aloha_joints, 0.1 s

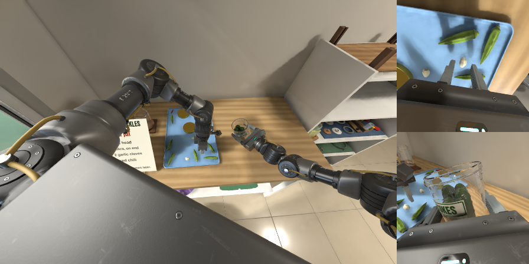R joints 65 23 -117 81 27 -4 -129, 615 19 141, 51 83 -22, 83 -42 36, 83. L joints 83 20 -122 97 -56 -11 -80, 472 178 38, 0 0 -100, -91 -42 0, 36. Torso joints 884. Base. Head 26 53. Camera 117 32 721, 54 26 -80, 43 -90 0
[1.441, 0.355, -2.132, 1.685, -0.975, -0.187, -1.401, 0.33, 1.133, 0.396, -2.035, 1.420, 0.471, -0.062, -2.251, 0.76, 0.884, 0.000, 0.000, 0.000, 0.449, 0.934]

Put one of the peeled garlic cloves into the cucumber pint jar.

[1.410, 0.346, -2.144, 1.648, -0.948, -0.198, -1.447, 0.33, 1.134, 0.398, -2.036, 1.424, 0.472, -0.064, -2.252, 0.64, 0.884, 0.000, 0.000, 0.000, 0.448, 0.933]
